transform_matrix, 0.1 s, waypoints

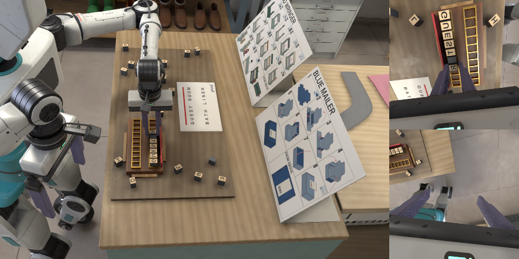R 328 -212 1177, 0 0 -100, 0 -100 0, 128. L 398 175 943, 5 0 -100, -94 -33 -5, 25. Base. Camera 639 -565 1893, -9 64 -76, 96 25 10
right matrix: 1.000 -0.001 0.001 0.328 -0.001 -1.000 0.002 -0.212 0.001 -0.002 -1.000 1.177; gripper: 0.128
left matrix: 0.333 -0.942 0.053 0.398 -0.943 -0.333 0.001 0.175 0.017 -0.051 -0.999 0.943; gripper: 0.025
base: 0.000 0.000 0.000

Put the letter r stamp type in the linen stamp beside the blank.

right matrix: 1.000 -0.001 0.001 0.329 -0.001 -1.000 0.002 -0.212 0.001 -0.002 -1.000 1.177
left matrix: 0.340 -0.939 0.052 0.399 -0.940 -0.341 -0.001 0.176 0.018 -0.049 -0.999 0.954
